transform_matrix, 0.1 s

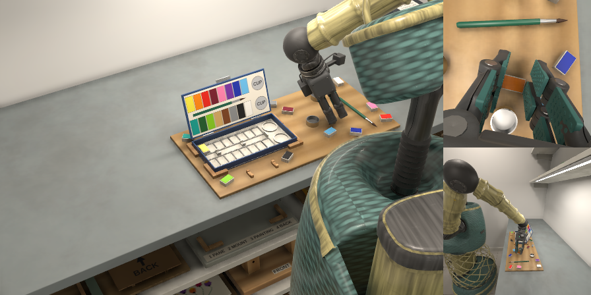R 627 -131 806, -1 -44 -90, -100 4 -1, 29. Camera -638 466 1827, 75 -18 -64, -23 -97 -1
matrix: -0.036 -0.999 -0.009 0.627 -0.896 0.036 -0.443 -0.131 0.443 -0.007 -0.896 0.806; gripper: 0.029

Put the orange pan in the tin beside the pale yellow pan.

matrix: -0.036 -0.999 -0.008 0.627 -0.896 0.036 -0.442 -0.130 0.442 -0.008 -0.897 0.821; gripper: 0.020
